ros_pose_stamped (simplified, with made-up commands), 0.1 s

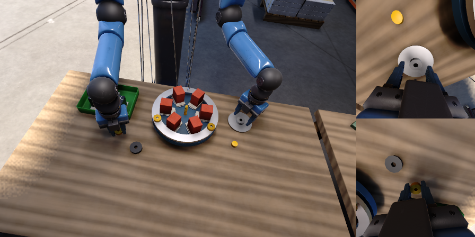R 493 -196 57, 0 0 -100, 23 -97 0, 29. L 418 311 44, -1 0 -100, -81 -59 1, 58. Base. Camera 838 -37 673, -54 9 -83, 4 100 8
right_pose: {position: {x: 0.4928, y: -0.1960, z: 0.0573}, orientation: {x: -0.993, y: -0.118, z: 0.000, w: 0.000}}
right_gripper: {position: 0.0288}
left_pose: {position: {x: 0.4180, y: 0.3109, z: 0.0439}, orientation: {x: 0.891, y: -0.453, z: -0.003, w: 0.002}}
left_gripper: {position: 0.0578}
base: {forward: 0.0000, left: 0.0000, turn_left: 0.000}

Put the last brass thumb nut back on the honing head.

right_pose: {position: {x: 0.4837, y: -0.1822, z: 0.0860}, orientation: {x: -0.965, y: -0.263, z: 0.000, w: 0.000}}
right_gripper: {position: 0.0189}
left_pose: {position: {x: 0.4180, y: 0.3110, z: 0.0439}, orientation: {x: 0.891, y: -0.453, z: -0.003, w: 0.002}}
base: {forward: 0.0001, left: 0.0000, turn_left: 0.000}
